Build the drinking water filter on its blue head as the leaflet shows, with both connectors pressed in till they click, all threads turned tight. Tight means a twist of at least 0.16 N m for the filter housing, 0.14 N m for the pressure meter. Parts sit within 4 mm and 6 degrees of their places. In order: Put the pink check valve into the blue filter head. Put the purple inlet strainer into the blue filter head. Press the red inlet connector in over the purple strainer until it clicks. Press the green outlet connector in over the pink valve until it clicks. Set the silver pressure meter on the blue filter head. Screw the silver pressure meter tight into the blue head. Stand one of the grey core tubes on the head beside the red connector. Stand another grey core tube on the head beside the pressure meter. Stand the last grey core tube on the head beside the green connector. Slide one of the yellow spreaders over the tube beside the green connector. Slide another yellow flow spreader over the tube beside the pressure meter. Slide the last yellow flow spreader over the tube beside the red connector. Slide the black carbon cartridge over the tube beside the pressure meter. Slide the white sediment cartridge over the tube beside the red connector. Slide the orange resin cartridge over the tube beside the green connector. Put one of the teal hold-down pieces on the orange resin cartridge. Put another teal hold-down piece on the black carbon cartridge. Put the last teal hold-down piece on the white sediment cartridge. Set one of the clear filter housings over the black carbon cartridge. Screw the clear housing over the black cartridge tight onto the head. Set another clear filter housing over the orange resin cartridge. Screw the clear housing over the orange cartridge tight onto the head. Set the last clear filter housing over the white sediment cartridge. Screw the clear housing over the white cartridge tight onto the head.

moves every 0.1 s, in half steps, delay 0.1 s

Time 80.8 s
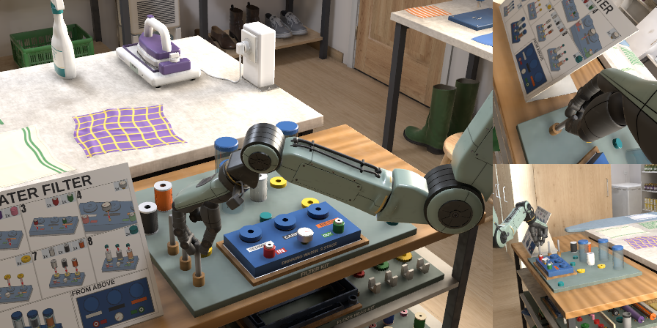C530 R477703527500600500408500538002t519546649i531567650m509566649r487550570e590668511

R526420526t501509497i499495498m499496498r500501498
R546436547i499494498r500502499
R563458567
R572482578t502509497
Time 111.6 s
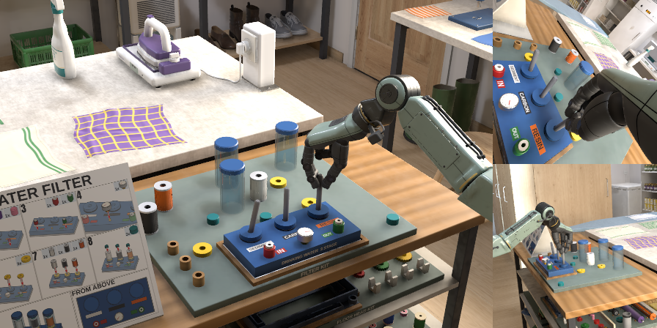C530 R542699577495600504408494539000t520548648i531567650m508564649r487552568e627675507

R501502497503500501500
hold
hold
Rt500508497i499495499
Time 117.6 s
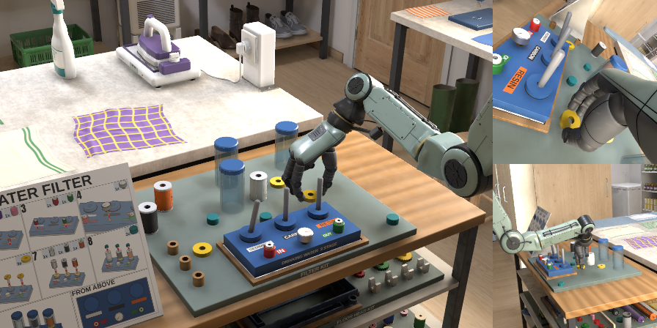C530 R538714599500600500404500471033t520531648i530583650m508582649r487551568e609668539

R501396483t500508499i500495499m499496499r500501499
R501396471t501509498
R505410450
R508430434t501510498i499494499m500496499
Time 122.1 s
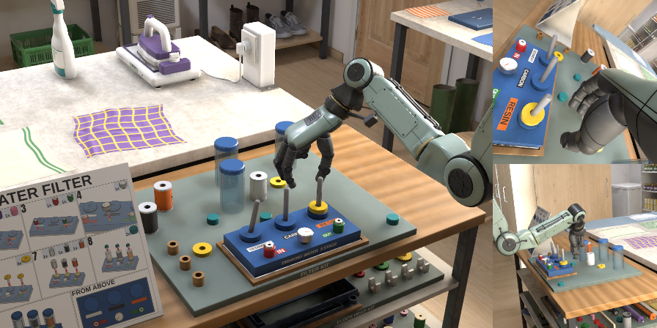C530 R532706598500600500401500486048t519523649i531589650m508589650r487549580e606667539

R460510591500520500500
R462518587501520502500
R470530573501518502500
R479540553503512501500
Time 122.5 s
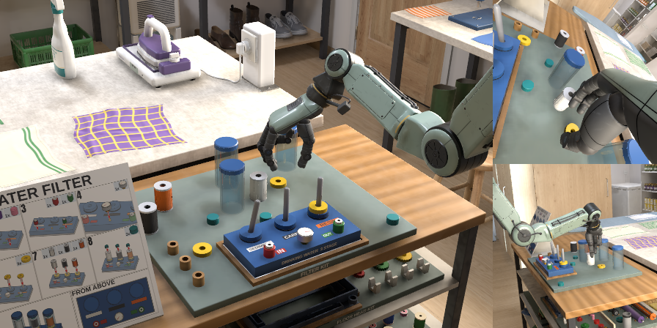C530 R523709618500600499400500500048t519523649i531589650m508589650r487549580e598660552

R487542529503506501500
R495536510
R499524503503502501500
R500512500
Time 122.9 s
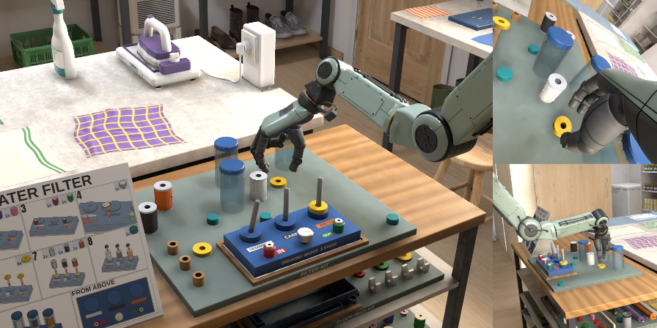C530 R520717623500600499400501505048t519523649i531589650m508589650r487549580e597658555

hold
hold
hold
R500514500
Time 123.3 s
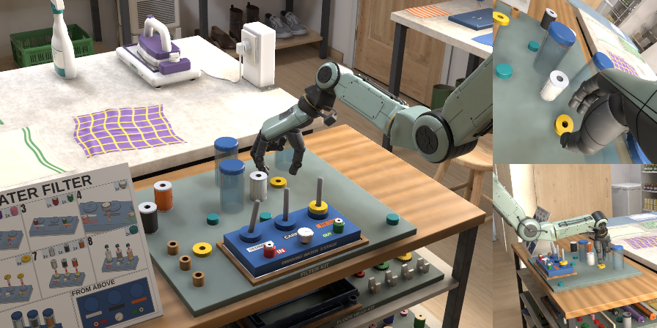C530 R520718623500600500400500505048t519523649i531589650m508589650r487549580e597658554

R500528500t501501500i500499500m500499500
R500530500
R500524500t500502500i500498500m500498500
R500516500t500503500
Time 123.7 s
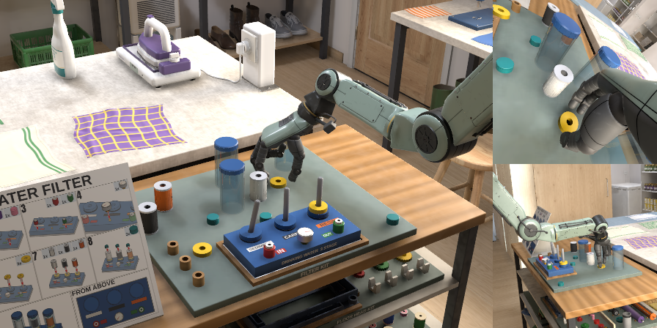C530 R520724623500600500400500505046t520524649i531588650m508588650r487549580e597658555

R500508500t500506499i500497499m500496499r500500498
Rt500500499i500499500m500499500r500499500
Rt500499500i500499500r500500501
Rt500499500m500499500r500500501
Rt500503501i500496500m500495500
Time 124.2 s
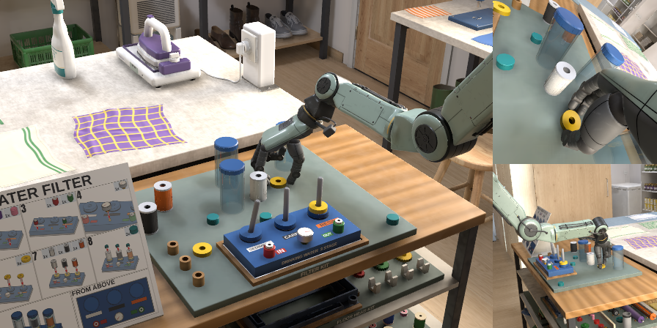C530 R520725623500600500400500505041t519526648i531586650m508586650r487548580e597658555

Ri500495500
Rt500504500i500495500m500495500
Rt500505500i500496500
Rt500504499i500499500m500499499
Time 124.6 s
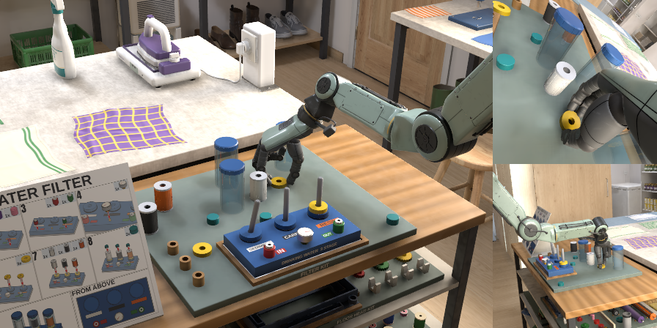C530 R520724623500600500400500505034t519528649i531582650m508581650r487548580e597658555

Rt501508498i499498499m500498498r500500497
Rt501511497i499497498m500496498r500500496
Rt501510498i499496499
Ri500495499m500495499r500500496
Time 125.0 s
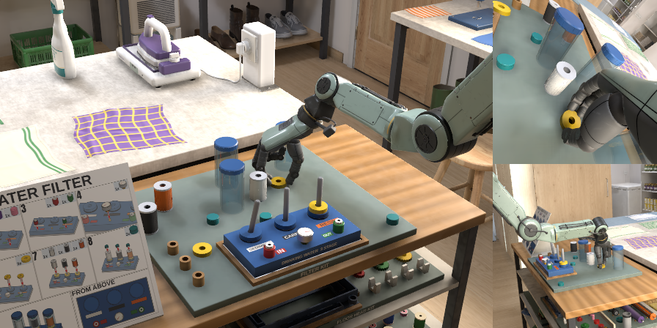C530 R520725623500600500400500505032t520530648i531582649m508581649r487548576e597658555

hold
Rr500500497
Ri499495499r500501497
R500496500
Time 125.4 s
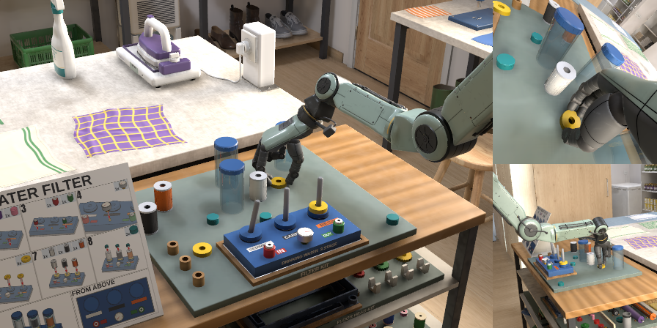C530 R520725623500600500400500505032t520530648i531582650m508580649r487549572e597658555

R500478500r500501497
R500456500
R500432496r500501497
R501416486
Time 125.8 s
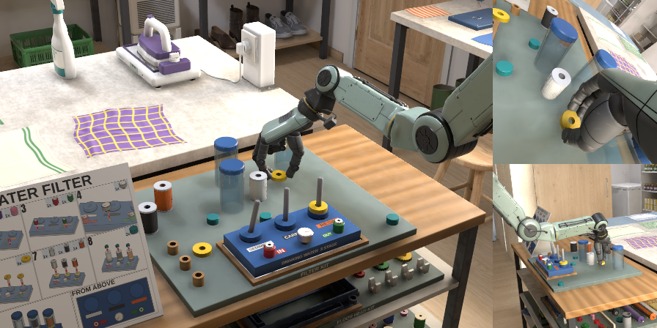C530 R520715623500600500400500505032t520530648i531582650m508580649r487550569e597659554

R501412471
R500416455r500501499
R501428436
R501440422
